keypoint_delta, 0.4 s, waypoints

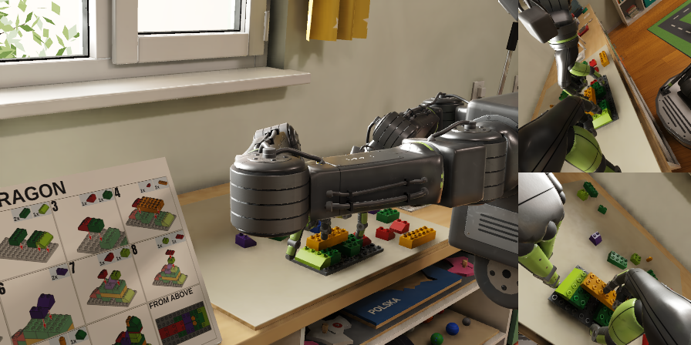R 198 483 1261, 11 99 -10, -75 14 65, 34, tips 15 16 124, 17 88 126, 6 43 74, -10 40 66, -21 39 60. L 114 465 1138, -1 100 1, -57 0 -82, 72, tips 15 12 123, 15 -105 124, 7 -44 74, -10 -40 66, -22 -39 60. Base. Camera 558, 2 28 96, 100 -6 0

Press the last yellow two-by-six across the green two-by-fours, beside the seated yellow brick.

R497490503503497498510499492t500500500i498494499m500500499r500500500l500500500 L499500501500501500500501500t500501500i500500500m500500499r500500499l500500500 B500500500
